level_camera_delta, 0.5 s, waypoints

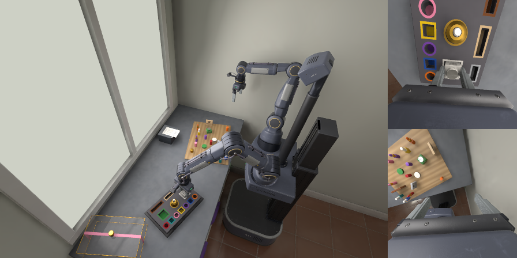R 317 861 1234, 0 100 0, 55 0 84, 110. L -51 1119 614, 0 100 0, -74 0 67, 37. Base. Camera 1169, 0 70 72, 100 0 0

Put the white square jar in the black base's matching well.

R500500500500500500500 L500507500499500500519 B500500500
